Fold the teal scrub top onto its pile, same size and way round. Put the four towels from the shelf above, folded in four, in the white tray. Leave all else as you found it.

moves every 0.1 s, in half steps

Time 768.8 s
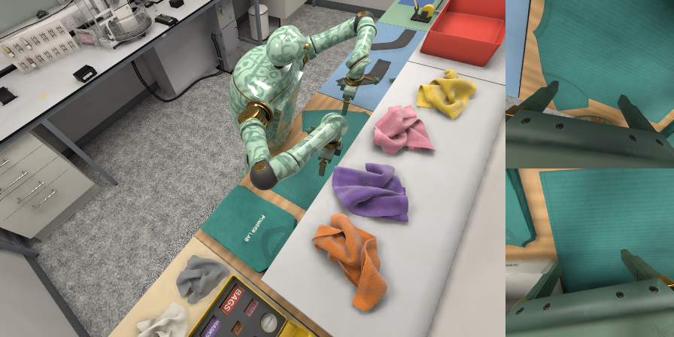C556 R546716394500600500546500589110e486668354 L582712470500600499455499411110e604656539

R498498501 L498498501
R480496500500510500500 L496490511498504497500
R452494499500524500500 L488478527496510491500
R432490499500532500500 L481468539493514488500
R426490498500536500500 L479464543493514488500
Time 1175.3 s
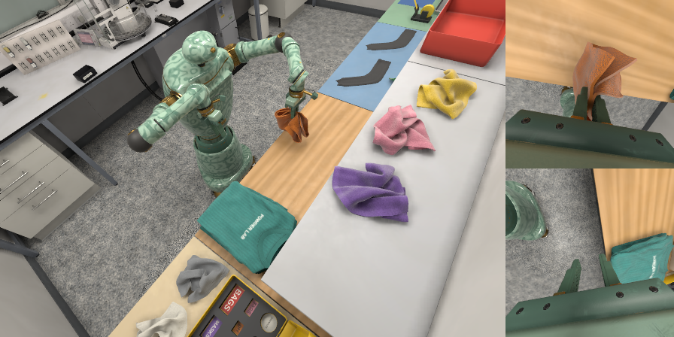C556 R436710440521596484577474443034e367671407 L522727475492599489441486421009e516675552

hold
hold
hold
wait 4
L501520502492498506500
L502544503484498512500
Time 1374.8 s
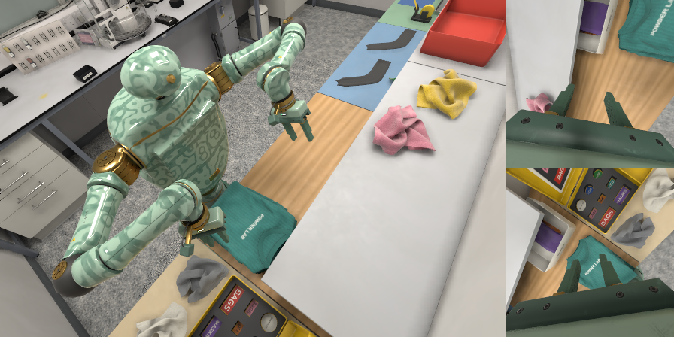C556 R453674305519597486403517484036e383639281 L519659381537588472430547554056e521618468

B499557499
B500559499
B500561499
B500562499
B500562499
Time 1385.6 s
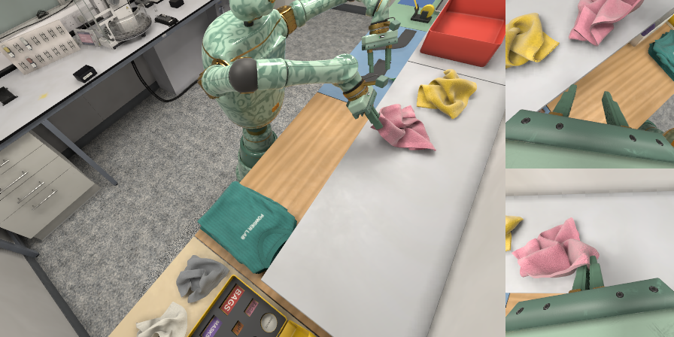C556 R581659387557571459454487412003e481604395 L601661460510583446400509495048e591630562

R492472513492472526500 L479528506491502502500
R494472515494472525500 L479528506491500502500
R491472514494472525500 L479528506492500503500
R490472513492474526500 L478528504492502503500
R491472514492472526500 L479528506491502502500
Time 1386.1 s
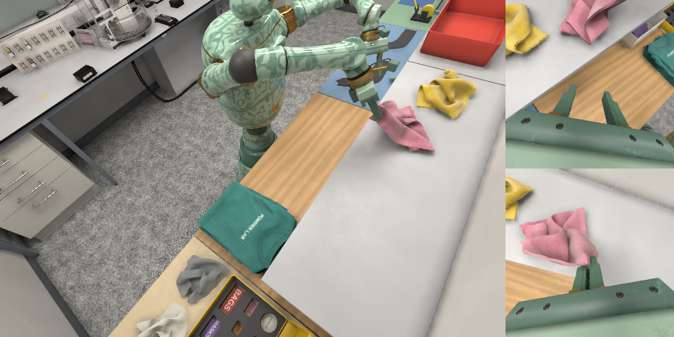C556 R579651391547582468483473405003e481600399 L595669461507578438400506496048e591635567

R491470514492472526500 L478528507491502502500
R491472514494472525500 L479528506491500502500
R491476514494470522500 L481532502491500502500
R492482513496470521500 L483538500492502503500
R495484514497468520500 L484540499492502503500
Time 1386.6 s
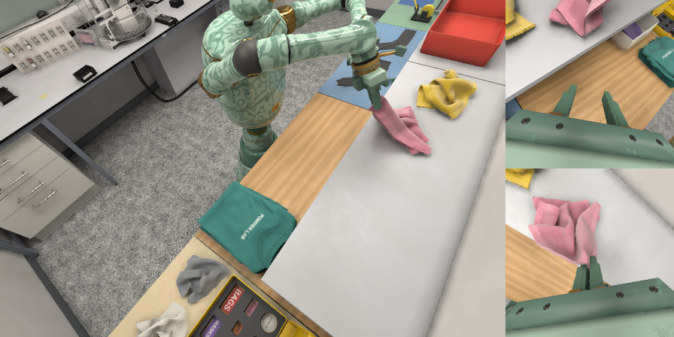C556 R577645394537589473512467406003e485598404 L591677462506574433400505496048e590641572

R495486514497466520500 L486540498491502502500e498518507
R494488515498466517500 L486540498491502502500
R492488513498468517500 L488540497492502503500
R492486513499468518500 L486540498491502504500
R495486514497466520500 L486540498491500502500
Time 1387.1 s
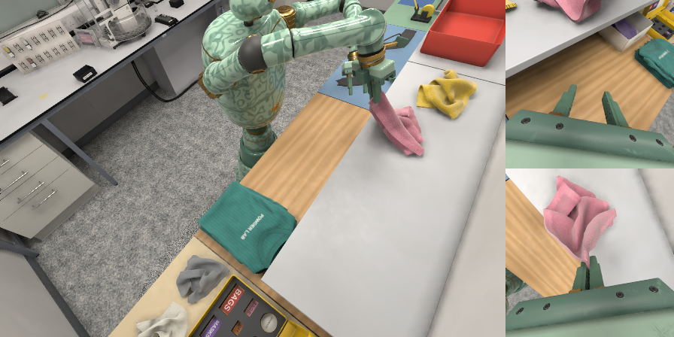C556 R575642398528594481544470415003e489598408 L588688461503569428400502497048e590647574

R495488514497466520500 L486540498491500502500
R492488513498470517500 L488538497492502503500
R494492509500480510500 L492524499
hold
hold
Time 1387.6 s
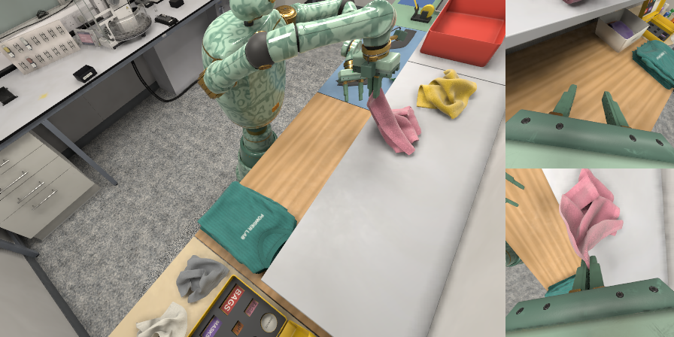C556 R574639401519597486566477429003e493599412 L585697461501565424400500498048e589652574

hold
hold
hold
L501500502
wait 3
B497501500
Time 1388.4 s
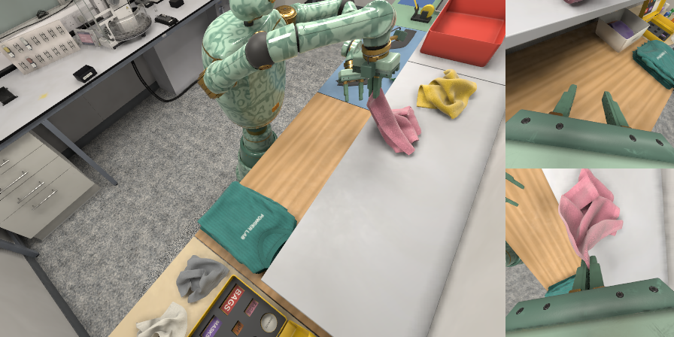C556 R574639401519597486566477429003e493599412 L585697461501565424400500498048e589652575

B487500500
B472500500
L494494505499500498500 B458500500
R488492507 B448500500
B441500501
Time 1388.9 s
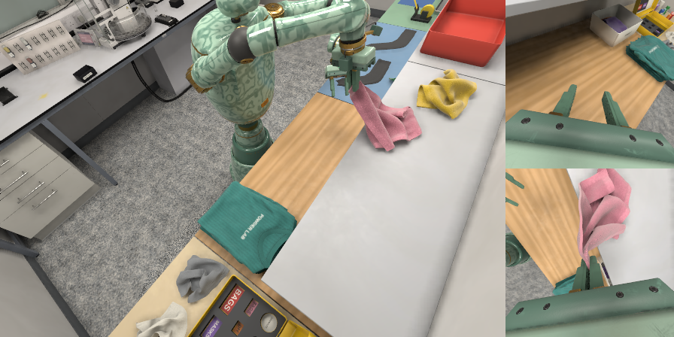C556 R562639411519597486566477429003e480599421 L573697471501565424400500498048e576652584

B438500501
B440500500
R498498501 B445500500
B453500500
B465500500
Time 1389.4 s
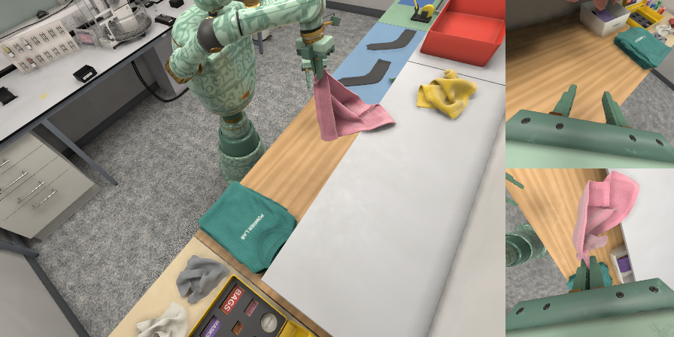C556 R537639429520597486566476429003e456599440 L548697490502564424400500498048e552652603

B479500500
hold
hold
hold
hold
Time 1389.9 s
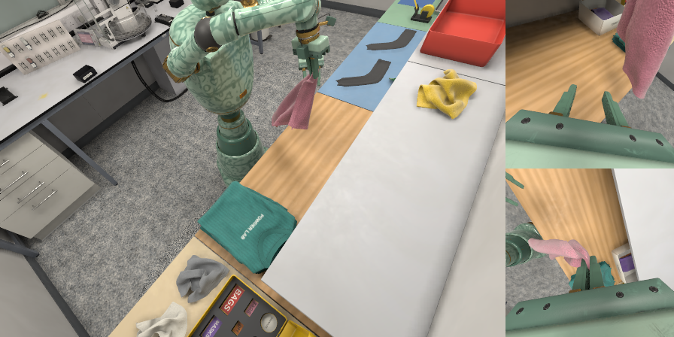C556 R534640432519597486566477429003e452599443 L545697492501565424400500498048e548652606

hold
hold
hold
hold
hold
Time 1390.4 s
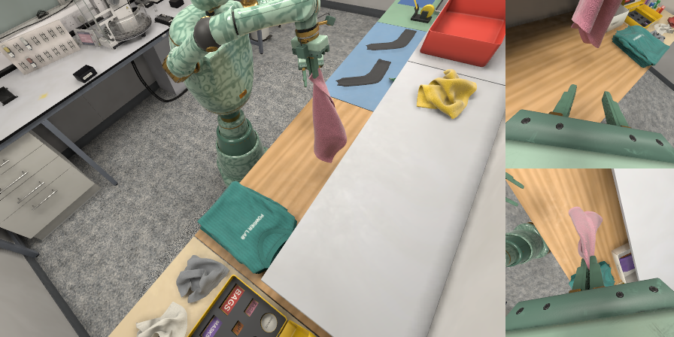C556 R534639432519597486566477429003e452599443 L545697492501565424400500498048e548652606

hold
hold
hold
hold
hold
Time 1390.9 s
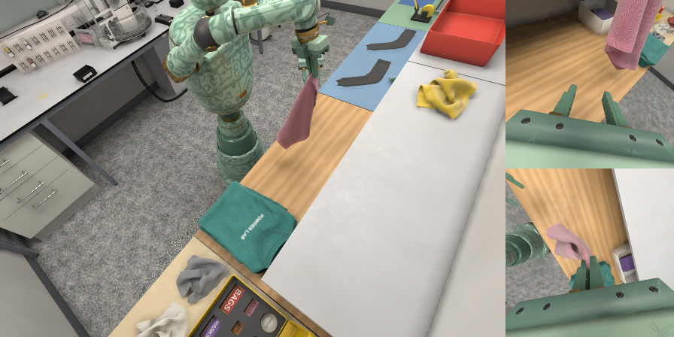C556 R534639432519597486566477429003e452599443 L545697492501565424400500498048e548652606

hold
hold
hold
hold
hold
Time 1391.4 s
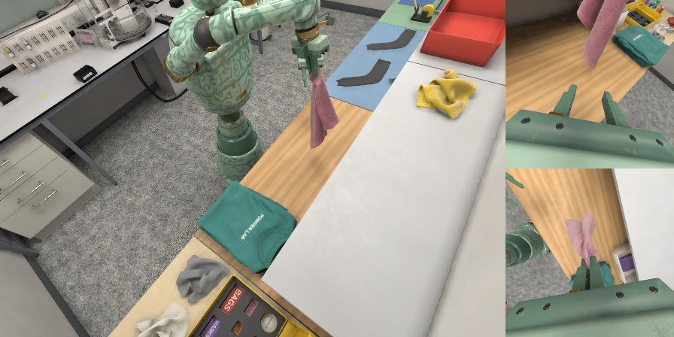C556 R534639432519597486566477429003e452599443 L545697492501565424400500498048e548652606

hold
hold
hold
hold
hold
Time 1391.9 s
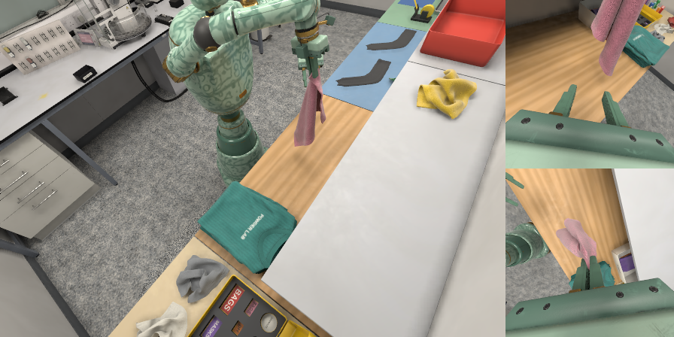C556 R534639432519597486566476429003e452599443 L545697492501565424400500498048e548652606

hold
hold
hold
hold
hold
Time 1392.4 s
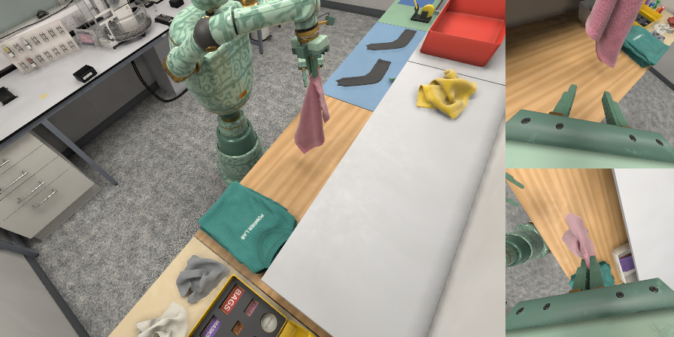C556 R534639432519597486566476429003e452599443 L545697492501565424400500498048e548652606

hold
hold
hold
hold
hold
